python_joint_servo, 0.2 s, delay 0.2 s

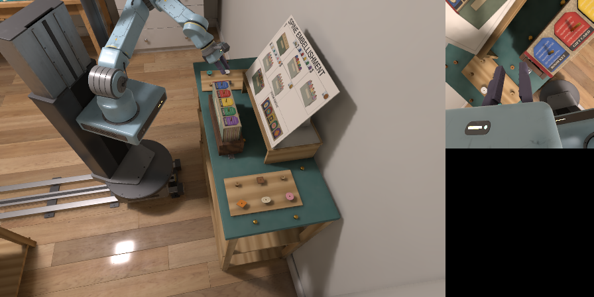R joints -95 67 -104 126 -82 -59 -15, 481 200 991, 64 -12 -76, -17 -98 1, 26. Torso joints 458. Base. Camera 708 -609 1670, -14 54 -83, 95 30 4
arm.servo_j([-1.649, 1.165, -1.807, 2.191, -1.431, -1.029, -0.255])
arm.gripper.move(0.026)
torso.move(0.458)
base.move(0.000, 0.000, 0.000)

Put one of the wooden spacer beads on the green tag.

arm.servo_j([-1.596, 1.173, -1.627, 2.298, -1.002, -1.079, -0.779])
torso.move(0.457)
